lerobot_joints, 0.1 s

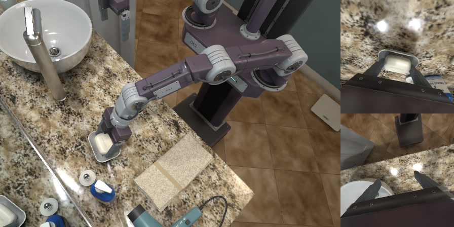R joints 17 18 95 0 67 -17, 412 -298 234, 0 0 -100, 0 100 0, 110. L joints -21 77 36 -5 42 10, 663 -34 34, 41 -10 -91, 24 97 0, 82. Torso joints 705. Camera 796 268 847, -43 -26 -87, -72 67 16
{"right_j1.pos": 17.4, "right_j2.pos": 18.5, "right_j3.pos": 94.9, "right_j4.pos": 0.0, "right_j5.pos": 66.6, "right_j6.pos": -17.4, "right_grip.pos": 100, "left_j1.pos": -21.4, "left_j2.pos": 76.6, "left_j3.pos": 36.4, "left_j4.pos": -4.6, "left_j5.pos": 42.1, "left_j6.pos": 10.0, "left_grip.pos": 75, "t1.pos": 705.2}

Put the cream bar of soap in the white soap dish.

{"right_j1.pos": 17.4, "right_j2.pos": 18.5, "right_j3.pos": 94.9, "right_j4.pos": 0.0, "right_j5.pos": 66.6, "right_j6.pos": -17.4, "right_grip.pos": 100, "left_j1.pos": -21.4, "left_j2.pos": 76.5, "left_j3.pos": 36.6, "left_j4.pos": -4.7, "left_j5.pos": 42.1, "left_j6.pos": 10.0, "left_grip.pos": 88, "t1.pos": 705.2}
